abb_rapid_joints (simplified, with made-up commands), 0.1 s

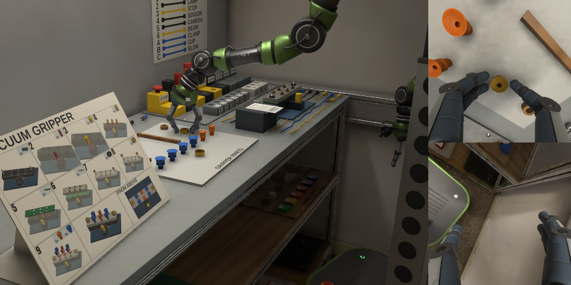R joints 14 -34 74 14 -48 16, 147 -235 720, 44 -24 -87, 64 -60 49, 126, tips 0 -75 146, 12 74 147, -12 74 147. L joints 29 17 61 -22 -43 -145, 540 506 887, 0 0 -100, 62 79 0, 35, tips 0 27 146, 12 -26 147, -12 -26 147. Torso joints 823. Base. Camera -655 1587 1440, 65 -67 -35, -71 -70 1
T_ROB_R: MoveAbsJ [13.7,-34.1,74.5,13.6,-48.0,15.5], v10, fine, tool0;
T_ROB_R: g_MoveTo 126.1;
T_ROB_R: Set_thumb [0.0,-74.9,145.6];
T_ROB_R: Set_index [11.5,73.7,146.7];
T_ROB_R: Set_middle [-11.5,73.7,146.7];
T_ROB_L: MoveAbsJ [28.8,17.0,61.2,-22.0,-42.5,-145.4], v10, fine, tool0;
T_ROB_L: g_MoveTo 35.3;
T_ROB_L: Set_thumb [0.0,26.5,145.9];
T_ROB_L: Set_index [11.5,-25.8,147.1];
T_ROB_L: Set_middle [-11.5,-25.9,146.9];
Set_torso [823.0];
Set_base [0.0,0.0,0.0];

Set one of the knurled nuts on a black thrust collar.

T_ROB_R: Set_thumb [0.0,-74.8,145.6];
T_ROB_R: Set_index [11.5,73.6,146.8];
T_ROB_R: Set_middle [-11.5,73.6,146.8];
T_ROB_L: MoveAbsJ [28.8,17.1,61.0,-22.1,-42.4,-145.3], v10, fine, tool0;
T_ROB_L: g_MoveTo 29.8;
T_ROB_L: Set_thumb [0.0,21.5,145.9];
T_ROB_L: Set_index [11.5,-20.8,147.0];
T_ROB_L: Set_middle [-11.5,-21.0,146.9];
Set_base [-0.1,0.2,0.0];
